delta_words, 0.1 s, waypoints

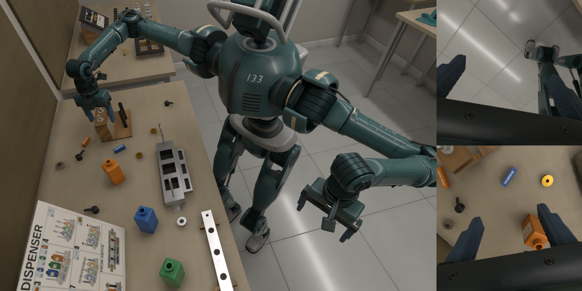R -455 661 740, 0 100 -1, 100 0 -5, 72. L 250 624 299, -1 100 0, -72 0 70, 110. Base. Camera 1687, -1 74 67, 100 2 0

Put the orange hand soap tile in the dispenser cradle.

R left 83 down 61 away 27 cw 46 L right 1 down 1 tipaway 0 B500500500
